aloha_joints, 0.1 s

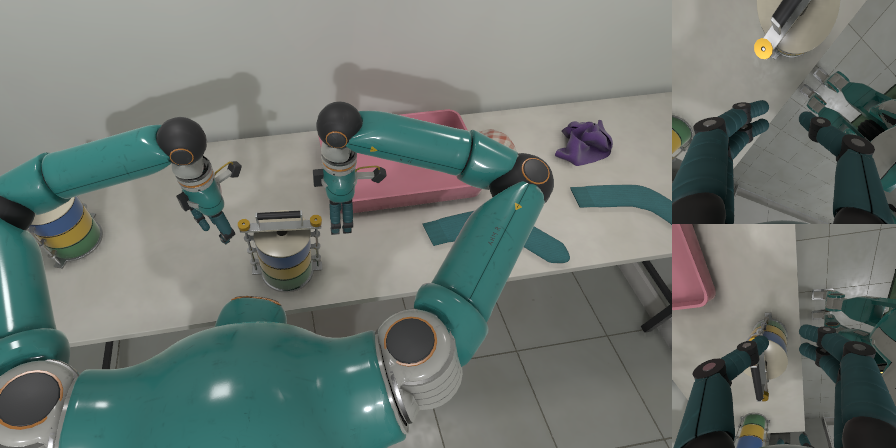R joints 90 68 -57 120 -76 100 76, 373 -186 285, 0 -1 -100, -100 4 0, 33, tips 0 -26 145, 12 25 146, -12 25 146. L joints 96 45 -59 111 100 -101 122, 375 53 284, 2 -1 -100, -82 -57 0, 33, tips 0 26 145, 12 -25 147, -12 -24 146. Torso joints 481. Base. Camera -156 -99 987, 58 -9 -81, -15 -99 0
[1.676, 0.789, -1.030, 1.941, 1.740, -1.757, 2.133, 0.26, 0.000, 0.026, 0.145, 0.012, -0.025, 0.147, -0.012, -0.024, 0.146, 1.564, 1.188, -0.989, 2.092, -1.324, 1.742, 1.321, 0.27, 0.000, -0.026, 0.145, 0.012, 0.025, 0.146, -0.012, 0.025, 0.146, 0.481, 0.000, 0.000, 0.000]

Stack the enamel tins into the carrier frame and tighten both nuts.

[1.676, 0.801, -1.022, 1.961, 1.757, -1.763, 2.145, 0.26, 0.000, 0.026, 0.146, 0.012, -0.024, 0.146, -0.012, -0.024, 0.146, 1.564, 1.204, -0.980, 2.108, -1.308, 1.746, 1.326, 0.27, 0.000, -0.026, 0.145, 0.012, 0.024, 0.146, -0.012, 0.025, 0.146, 0.481, 0.000, 0.000, 0.000]
